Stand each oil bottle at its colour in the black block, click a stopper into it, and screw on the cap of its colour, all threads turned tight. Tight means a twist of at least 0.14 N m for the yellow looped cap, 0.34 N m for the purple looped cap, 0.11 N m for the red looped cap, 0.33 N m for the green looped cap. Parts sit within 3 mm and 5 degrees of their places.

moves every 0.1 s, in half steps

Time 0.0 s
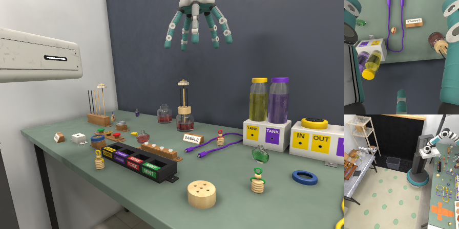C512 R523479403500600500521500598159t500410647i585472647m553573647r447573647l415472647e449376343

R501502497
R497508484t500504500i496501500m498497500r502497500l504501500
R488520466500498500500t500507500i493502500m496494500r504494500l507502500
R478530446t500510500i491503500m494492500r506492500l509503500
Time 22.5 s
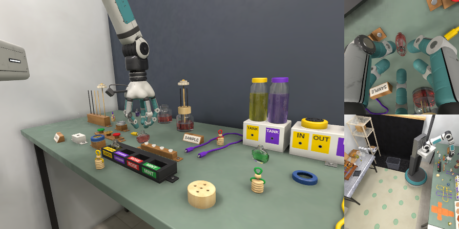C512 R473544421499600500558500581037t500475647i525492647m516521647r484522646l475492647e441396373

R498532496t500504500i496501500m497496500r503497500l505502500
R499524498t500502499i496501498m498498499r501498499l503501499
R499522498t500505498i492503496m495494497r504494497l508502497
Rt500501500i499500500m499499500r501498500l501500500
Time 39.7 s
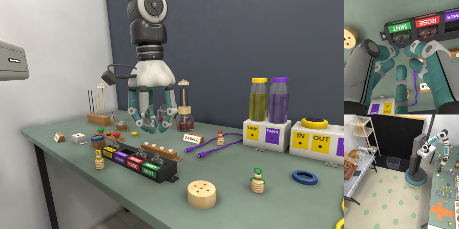C512 R491529363500600500530500596024t500481646i519494646m512516646r488516647l481494646e446379339

hold
hold
hold
B500501501
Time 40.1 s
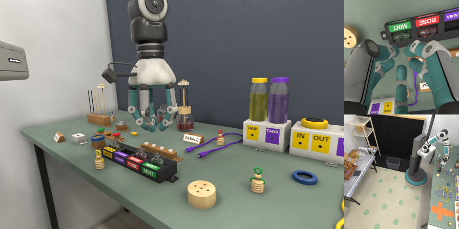C512 R491529363500600500530500596024t500481646i519494646m512516646r488516647l481494646e446378339

B500506507
B500516518
B499527532
B499538544
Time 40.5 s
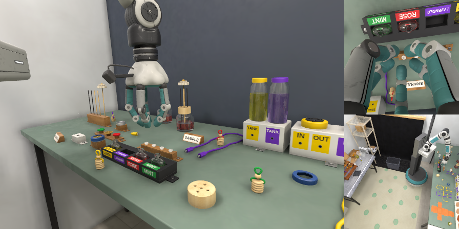C512 R485530379499600500523501597024t500481646i519494646m512516646r488516647l481494646e442378347

B498547554
R497494481 B497553562
B496556568
B496558570
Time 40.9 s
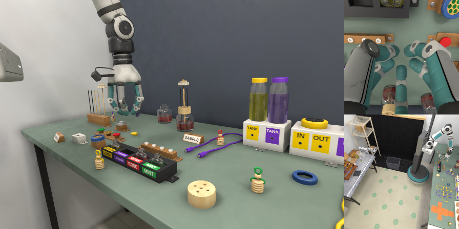C512 R461529416500600500504500600024t500481646i519494646m512516646r488516647l481494646e426377375

B496559569
B496556566
B497551560
B497544552
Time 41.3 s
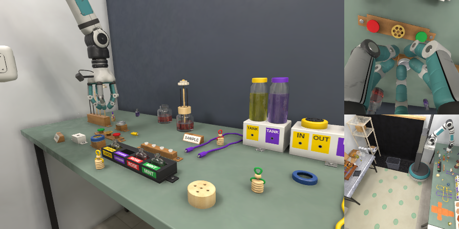C512 R430529449500600500485500599024t500481646i519494646m512516646r488516647l481494646e403378403

B498535541
B499524529
B500513516
hold
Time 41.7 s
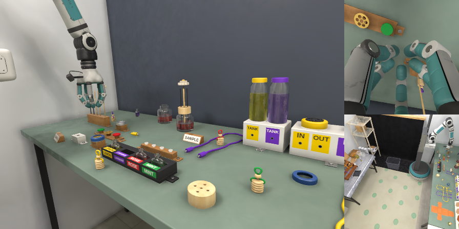C512 R416529460500600500477500597024t500481646i519494646m512516646r488516647l481494646e390378414

hold
hold
hold
hold
